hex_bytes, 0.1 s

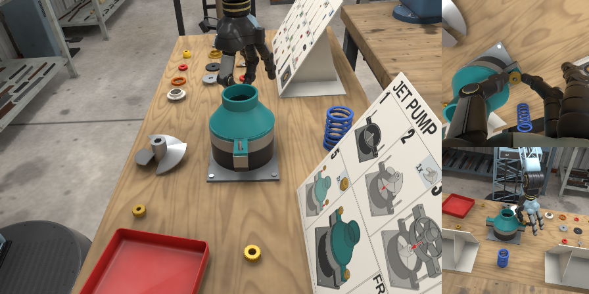R 11 412 752, -1 100 0, 60 1 80, 21, tips 0 -24 175, 30 98 175, 0 21 177, -30 97 176. Base. Camera 536, -6 62 78, 100 9 0

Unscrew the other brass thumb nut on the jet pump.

8008008007FF80197EDBD80080080080080080080080E801800800800800800800
